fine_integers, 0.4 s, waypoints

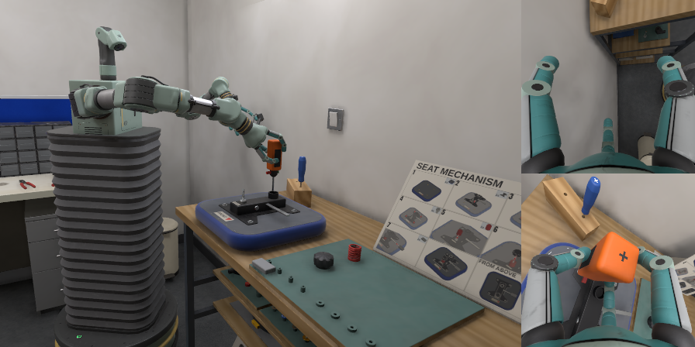R 728 -199 230, 68 37 -63, 55 -83 9, 45, tips 0 -36 145, 26 15 146, -21 15 145. L 535 306 266, 50 -31 -81, -51 -86 1, 142, tips 0 82 147, 71 -41 147, -71 -41 147. Base. Camera 768 -1506 479, -7 97 -24, 100 8 3
72799,-19871,23048,-25725,-8300,-12556,4476,0,-3564,14477,2607,1490,14623,-2070,1481,14522,53535,30551,26607,27359,-7353,8832,14210,0,8200,14657,7110,-4104,14652,-7109,-4103,14653,0,0,0

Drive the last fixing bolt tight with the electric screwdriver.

72929,-20154,23500,-25910,-8162,-12593,2976,0,-724,13395,1122,-721,13584,-1627,-581,13869,53565,30531,26594,27366,-7359,8833,14210,0,8202,14656,7111,-4104,14652,-7111,-4104,14652,-1,-8,-3
